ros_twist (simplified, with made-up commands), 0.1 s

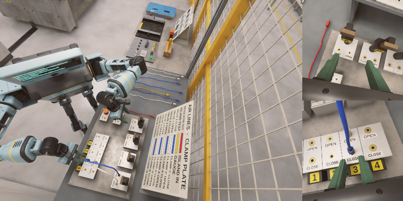R 573 -81 85, 44 43 -79, 72 -69 2, 26. L 519 250 233, 31 38 -87, 78 -63 -1, 56. Base. Camera 866 103 1062, -39 35 -85, 52 85 11

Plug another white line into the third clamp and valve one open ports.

right_twist: {linear: {x: -0.123, y: -0.107, z: 0.092}, angular: {x: -0.13, y: 0.17, z: -0.06}}
right_gripper: {position: 0.034}
left_twist: {linear: {x: 0.000, y: 0.000, z: 0.000}, angular: {x: 0.00, y: 0.00, z: 0.00}}
left_gripper: {position: 0.056}
cmd_vel: {linear: {x: 0.000, y: 0.000}, angular: {z: 0.00}}
